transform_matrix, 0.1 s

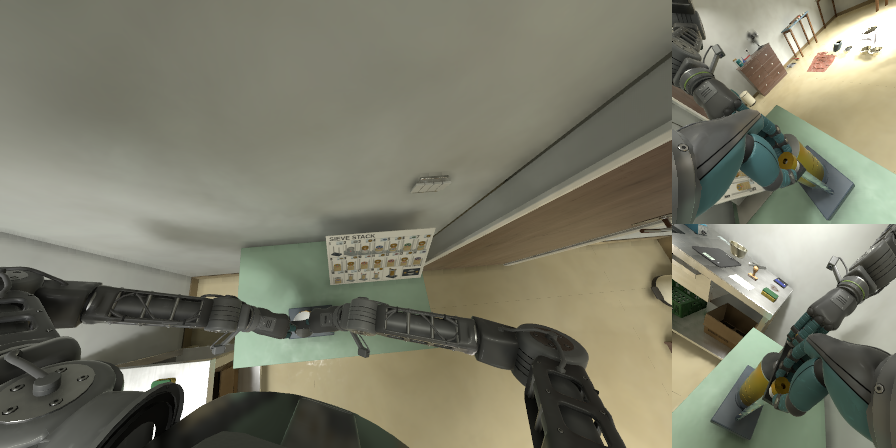R 169 44 1064, -1 1 -100, -31 95 2, 22, tips 14 28 124, 24 64 125, 6 65 125, -10 43 56. L 127 170 1064, 1 -1 -100, -1 100 -1, 23, tips 16 -28 124, 24 -66 126, 6 -66 125, -10 -43 56. Base. Head 14 69. Camera 214 14 1847, 35 9 -93, 25 -97 0
right matrix: -0.952 -0.306 -0.010 0.169 -0.307 0.952 0.013 0.044 0.006 0.015 -1.000 1.064; gripper: 0.022; thumb: 0.014 0.028 0.124; index: 0.024 0.064 0.125; middle: 0.006 0.065 0.125; ring: -0.010 0.043 0.056
left matrix: -1.000 -0.008 0.014 0.127 -0.008 1.000 -0.008 0.170 -0.014 -0.009 -1.000 1.064; gripper: 0.023; thumb: 0.016 -0.028 0.124; index: 0.024 -0.066 0.126; middle: 0.006 -0.066 0.125; ring: -0.010 -0.043 0.056
base: 0.000 0.000 0.000
head: 0.249 1.200

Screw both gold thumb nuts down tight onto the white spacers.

right matrix: -1.000 -0.023 -0.014 0.168 -0.024 1.000 0.005 0.042 0.014 0.006 -1.000 1.064; gripper: 0.007; thumb: 0.018 0.041 0.121; index: 0.023 0.055 0.123; middle: 0.006 0.058 0.121
left matrix: -0.961 0.277 0.010 0.128 0.277 0.961 -0.003 0.170 -0.010 -0.001 -1.000 1.064; gripper: 0.008; thumb: 0.015 -0.035 0.122; index: 0.023 -0.060 0.124; middle: 0.006 -0.062 0.124; ring: -0.010 -0.042 0.057
